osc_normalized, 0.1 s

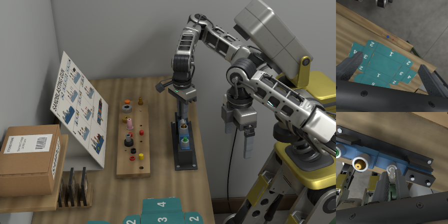R 327 -240 124, 0 0 -100, 28 -96 0, 14. L 350 269 355, 0 0 -100, 0 100 0, 110. Camera 891 1368 1244, -25 -80 -55, -95 32 -3

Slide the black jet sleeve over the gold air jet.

[0.013, 0.002, 0.071, 0.001, 0.000, 0.012, 0.75, 0.000, 0.000, 0.000, 0.000, 0.000, 0.000, -1.00]
